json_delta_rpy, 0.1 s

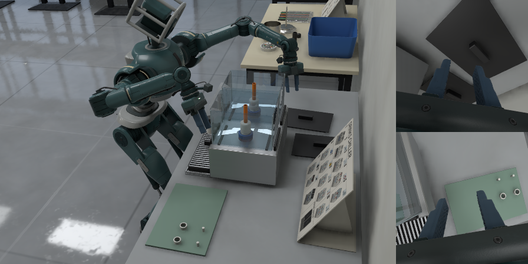R 481 -346 305, 48 -13 -87, 19 -95 25, 44. L 568 316 159, 19 -18 -96, 72 70 1, 35. Base. Camera 1195 -1469 1158, -46 70 -55, 85 51 -7

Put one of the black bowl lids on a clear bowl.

{"left": {"position": {"x": 11.4, "y": -0.7, "z": -6.9}, "rotation": {"roll": -1.5, "pitch": -1.3, "yaw": 8.4}, "grip": 0.34}}
